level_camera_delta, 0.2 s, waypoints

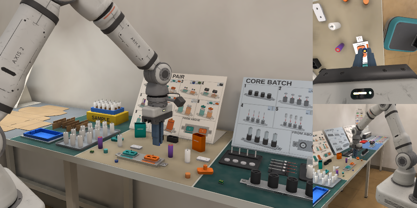R 6 316 875, 1 100 0, -56 0 -83, 11. Base. Camera 1208, 0 21 98, 100 0 0

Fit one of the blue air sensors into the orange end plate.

R473522532501491501498
